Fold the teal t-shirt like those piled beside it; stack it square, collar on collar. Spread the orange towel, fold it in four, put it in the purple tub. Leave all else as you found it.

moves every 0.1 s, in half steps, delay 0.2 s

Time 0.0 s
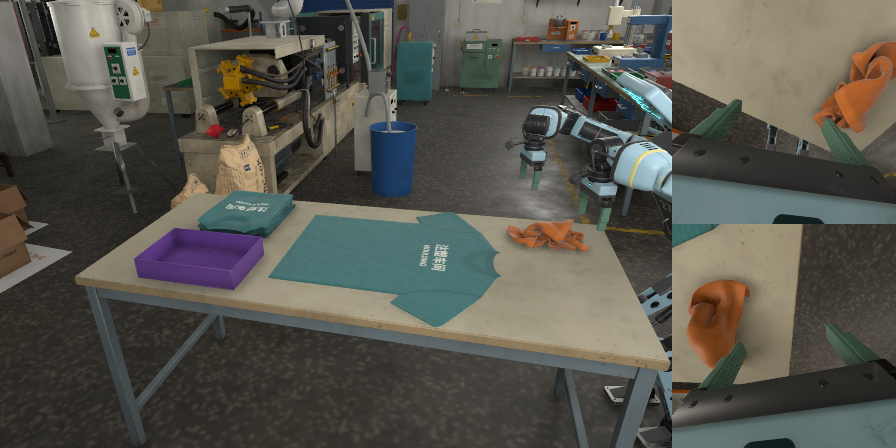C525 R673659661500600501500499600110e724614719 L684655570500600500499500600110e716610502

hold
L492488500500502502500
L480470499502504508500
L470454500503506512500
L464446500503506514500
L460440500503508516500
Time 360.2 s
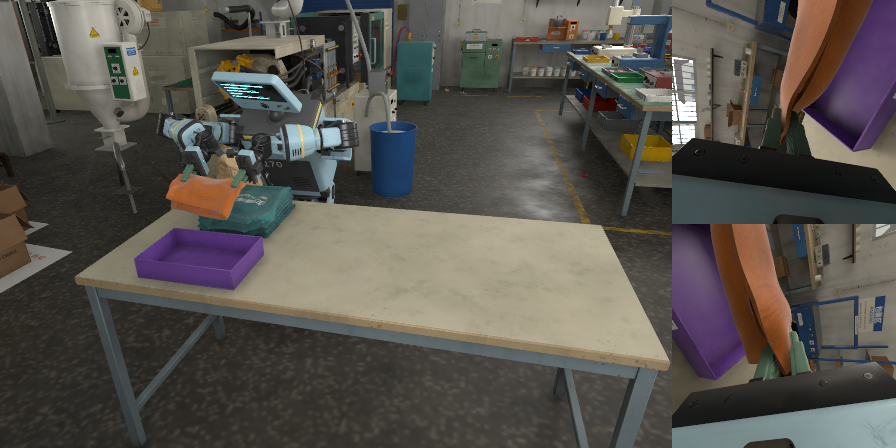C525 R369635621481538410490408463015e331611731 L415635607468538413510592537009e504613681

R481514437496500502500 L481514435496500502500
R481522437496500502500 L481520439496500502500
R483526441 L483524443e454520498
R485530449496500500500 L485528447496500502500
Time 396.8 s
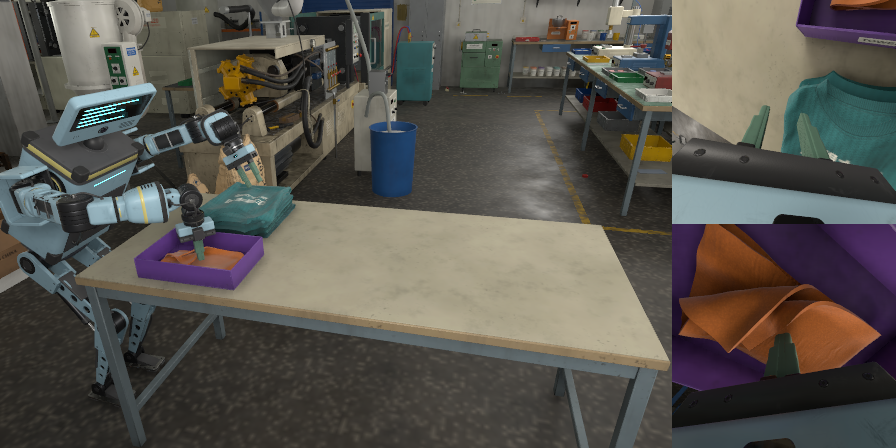C525 R383688593501600500588499548000e311631564 L425646652543588480415547525039e361613726

R487498521e500488500
R487498523e500492500
R487500523e500496500
R485500521e498498498
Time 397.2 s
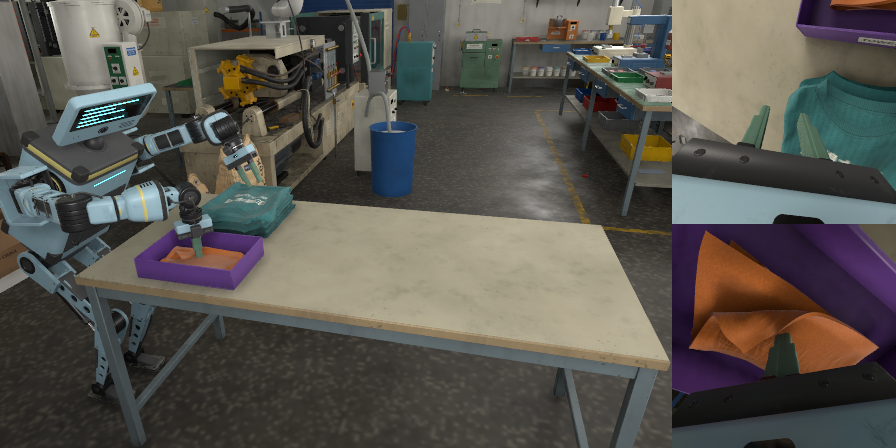C525 R380688598501600500588499548000e311630563 L425646652543588480415547525039e361613726

R485498521
R487500523
R487500525
R485498525
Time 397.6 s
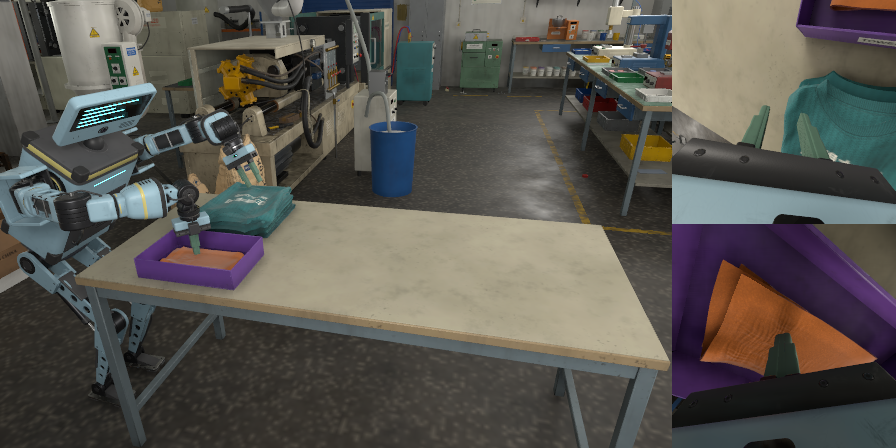C525 R377688603501600500588499548000e311630563 L425646652543588480415547525039e361613726

R485498525
R485498525
R485498525
R485496521
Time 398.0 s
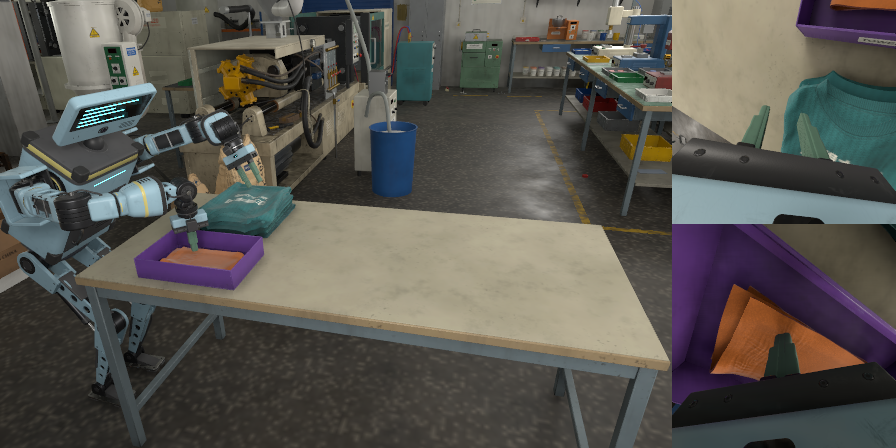C525 R374688609501600500588499548000e311629563 L425646652543588480415547525039e361613726

R485496519
R487494515
R487494513
R489494509
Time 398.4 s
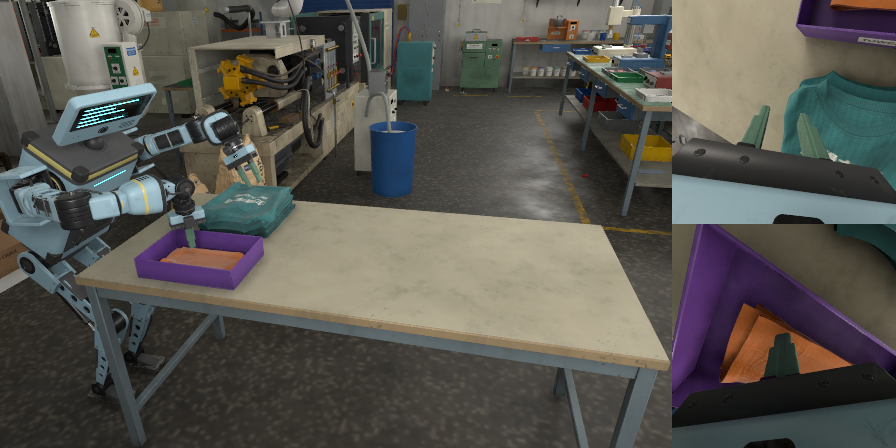C525 R370687613501600500588499548000e311629563 L425646652543588480415547525039e361613726

R490492505500502500500
R492490502500504500500
R492486502500506500500
R492482502500506500500
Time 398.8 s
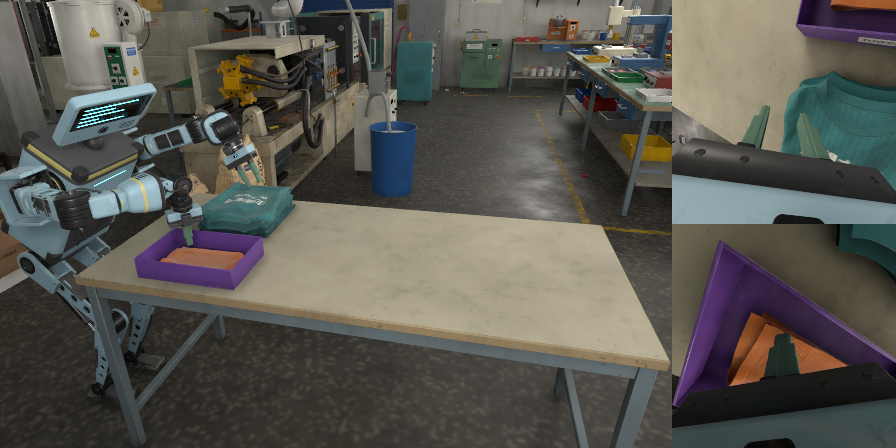C525 R368685615501600500588499547000e310628563 L425646652543588480415547525039e361613726

R494480500500506500500e498484500
R494482500e498482500
R494480500500504500500
R496480500500506500500
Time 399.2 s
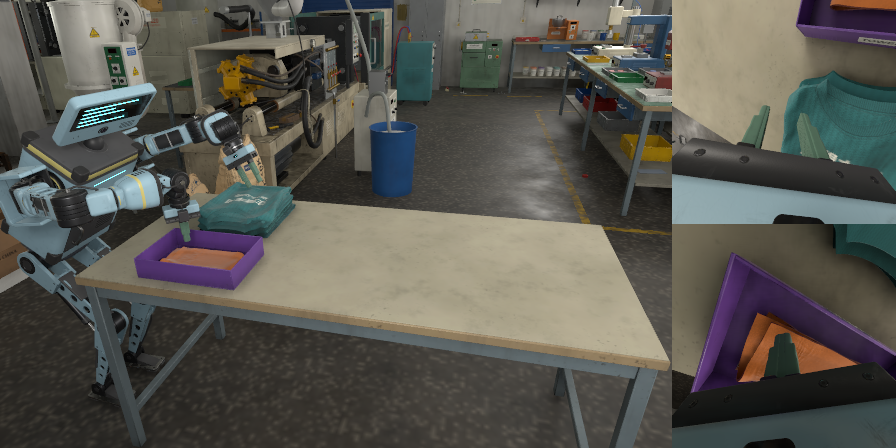C525 R367682615501600500590499543000e310625562 L425646652543588480415547525039e361613726

R496482498
R498490498500502502500
R500496500
R500500502500500500500
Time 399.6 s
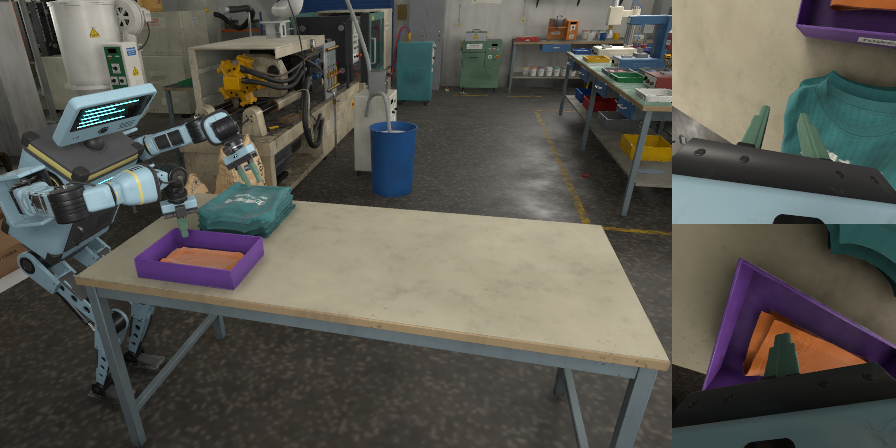C525 R366677615500600500591500540000e309623562 L425646652543588480415547525039e361613726

R500500500
R500496498500500500510
R498480498500504500508
R496460496500510500513
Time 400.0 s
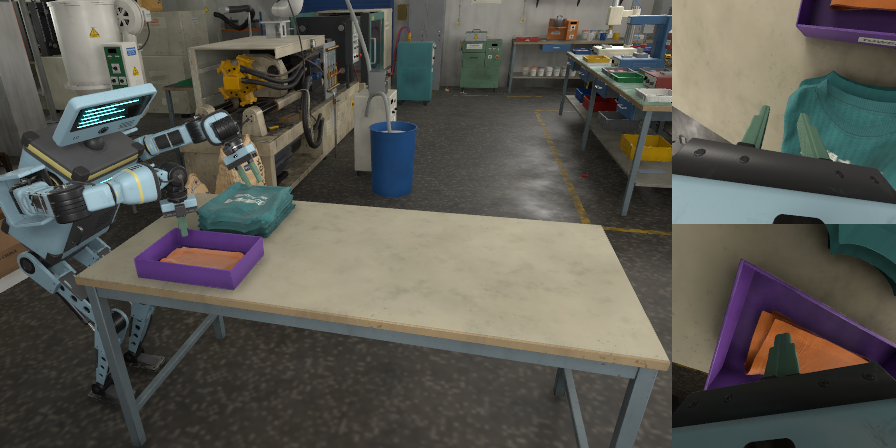C525 R366677615500600500591500540002e309623562 L425646652543588480415547525039e361613726

R492448492500514500500
R493442490500516500519
R491440488500520500500e486464497
R491438486502524500522
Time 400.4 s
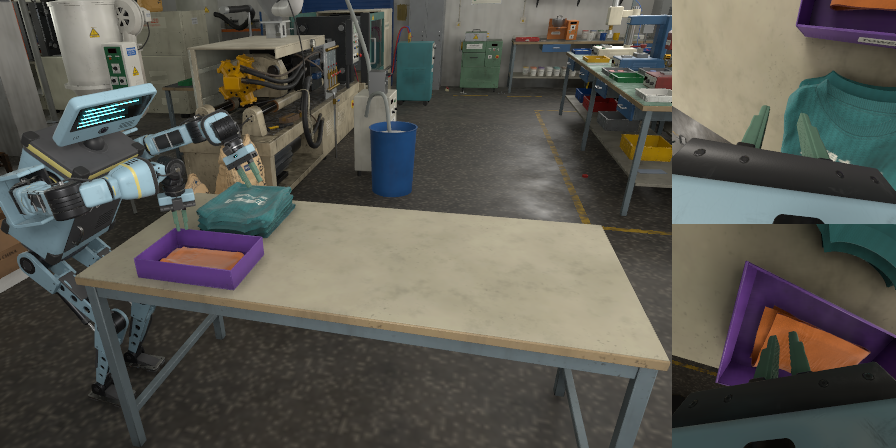C525 R365668613501600500594499533021e307619561 L425646652543588480415547525039e361613726

R489436483500528500500
R487440481500528502525
R487440481500528502500
R487442479500528500521
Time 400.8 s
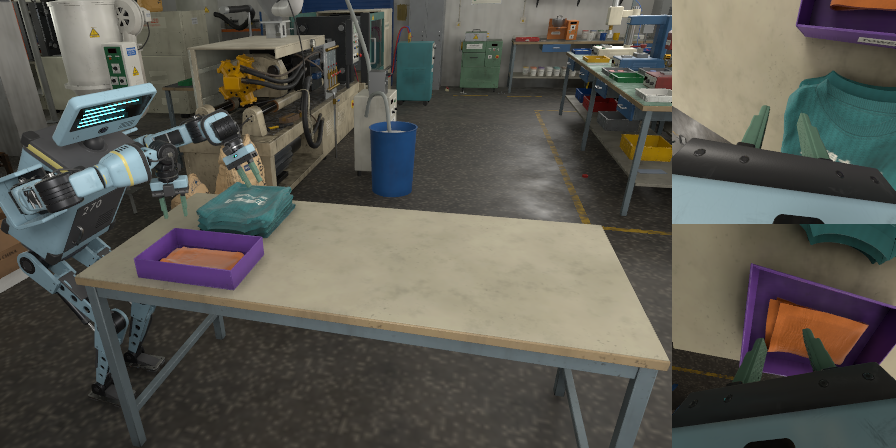C525 R363655610501600500599499515057e304612561 L425646652543588480415547525039e361613726

R485446479500528500500
R487452479500526500516e478472495
R487458481500524500500
R489466483500520500500
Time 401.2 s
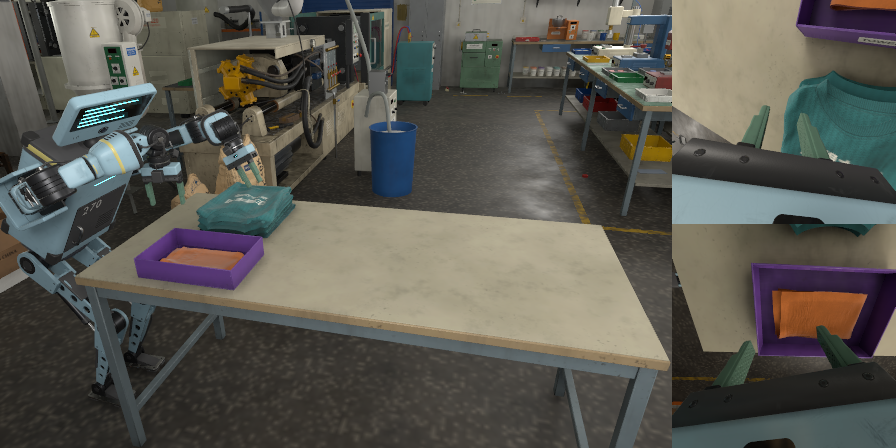C525 R360642606500600500600500493092e300606560 L425646652543588480415547525039e361613726

R493482490500512500500
R498494496
hold
hold
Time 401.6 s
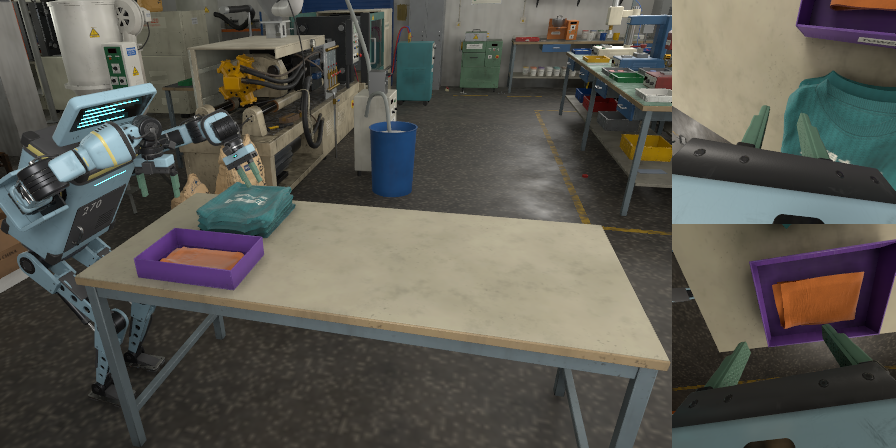C525 R358636603501600500598499481099e298604559 L425646652543588480415547525039e361613726

R500500500
L496498502500500500506
L481490511502500506500
L465482524505500510509
L452476532507500514500
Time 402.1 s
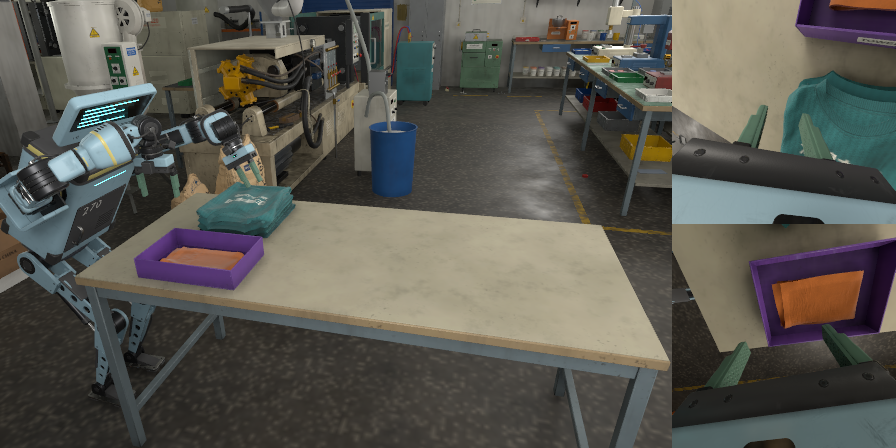C525 R358636603501600500598499481099e298604559 L423645654540590481414544525052e361613727

L446472535507498516510
L440470537509498518500
L438468539509500520510e491474526
L436468541509500520500e491472526
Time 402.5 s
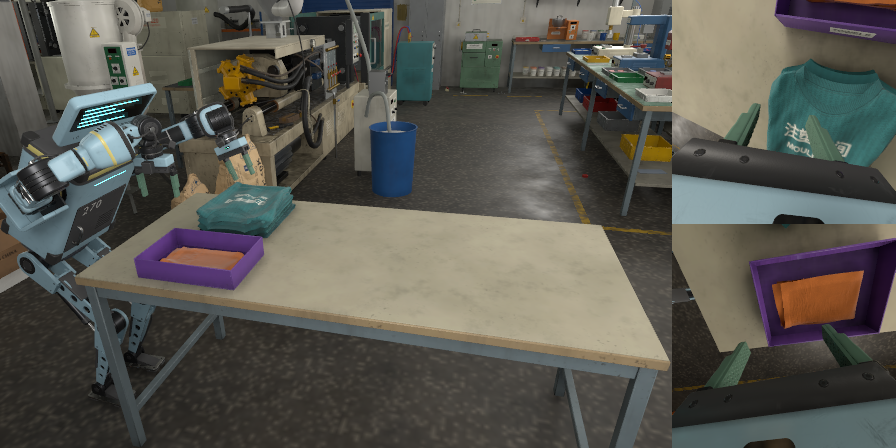C525 R358636603501600500598499481099e298604559 L412639660531594486410534526063e360609733

L436466543509498520510
L436466541509498520500
L438468541509498520509
L438470539509500518500
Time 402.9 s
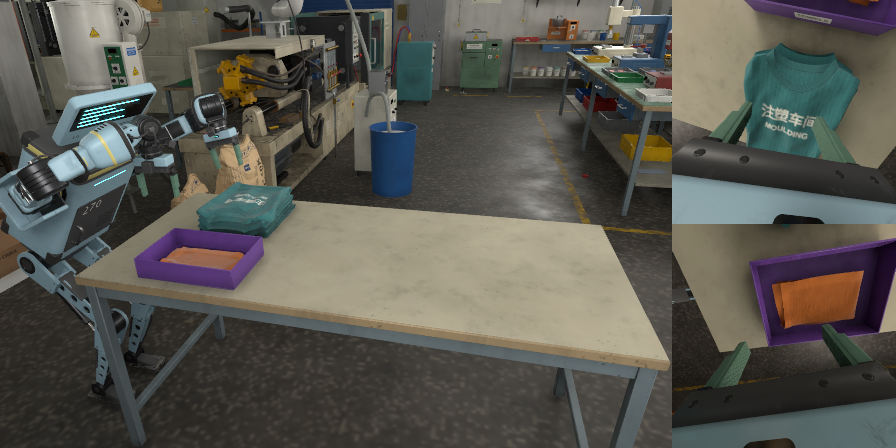C525 R358636603501600500598499481099e298604559 L398632669517598492406518527083e358604739

L442470535509500518506e489482517
L448472531509500516500e489482513
L459478528507500514500e493488512
L475486517
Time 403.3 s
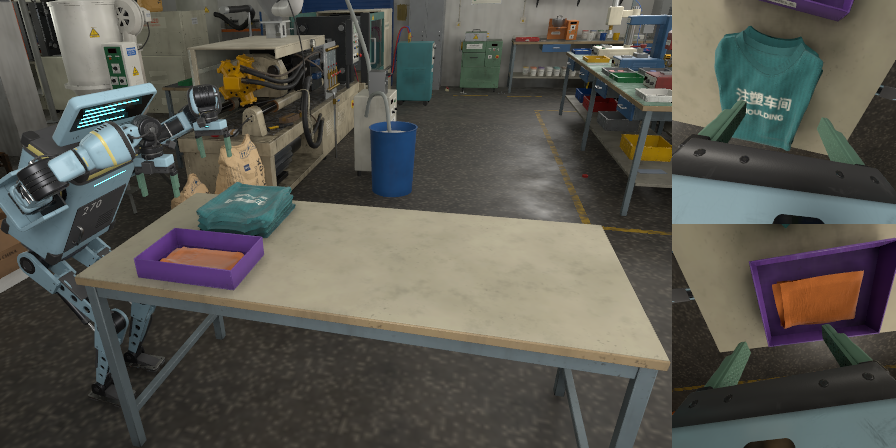C525 R358636603501600500598499481099e298604559 L385626677504600499404504528098e356600743

hold
hold
hold
hold
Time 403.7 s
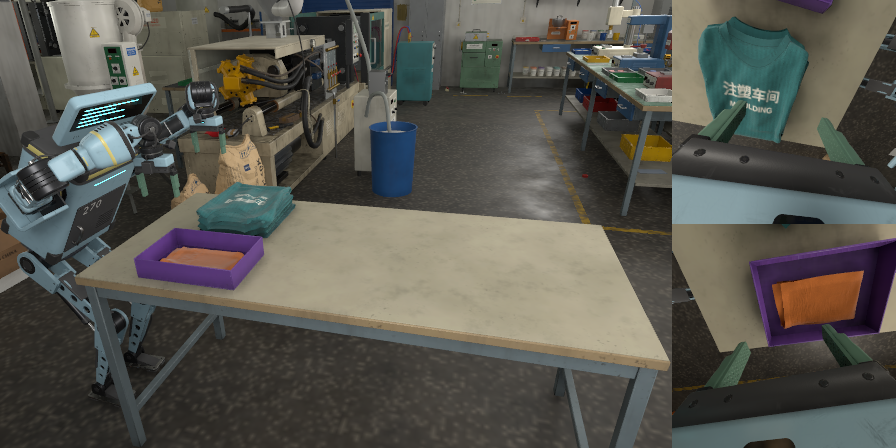C525 R358636603501600500598499481099e298604559 L382624679500600500404500528098e356599744

hold
hold
hold
hold
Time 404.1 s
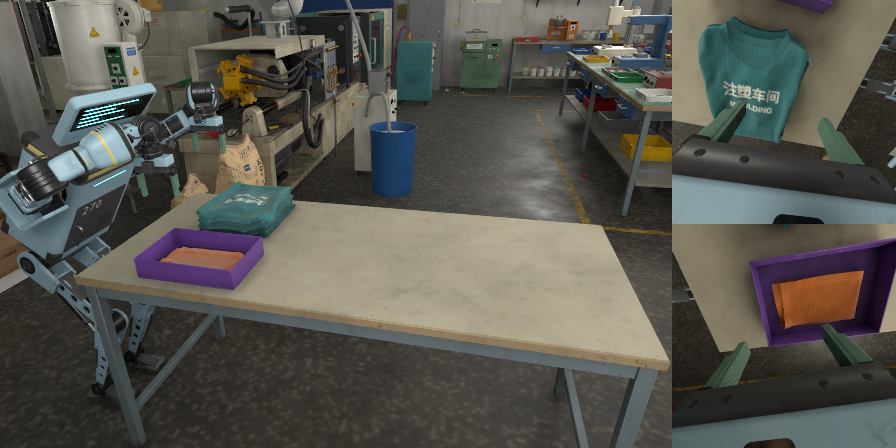C525 R358636603501600500598499481099e298604559 L382624679500600500404500528098e356599744

hold
hold
hold
hold
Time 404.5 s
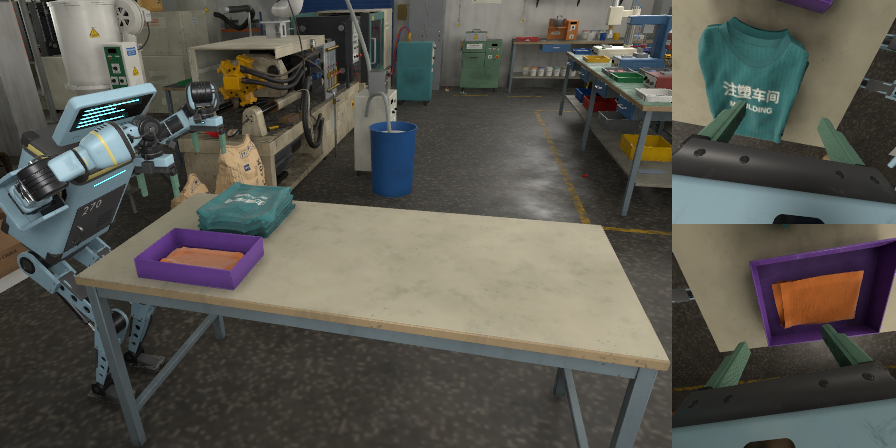C525 R358636603501600500598499481099e298604559 L382624679500600500404500528098e356599744

done
